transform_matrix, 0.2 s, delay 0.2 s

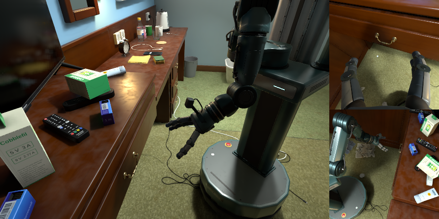R 589 57 848, 75 -32 -57, -40 -92 0, 106, tips 0 -63 122, 10 63 123, -10 63 123. Camera 842 395 1240, -45 -70 -56, -83 56 -3
matrix: 0.525 -0.396 0.753 0.589 -0.226 -0.918 -0.325 0.057 0.820 0.001 -0.572 0.848; gripper: 0.106; thumb: 0.000 -0.063 0.122; index: 0.010 0.063 0.123; middle: -0.010 0.063 0.123

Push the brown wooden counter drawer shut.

done
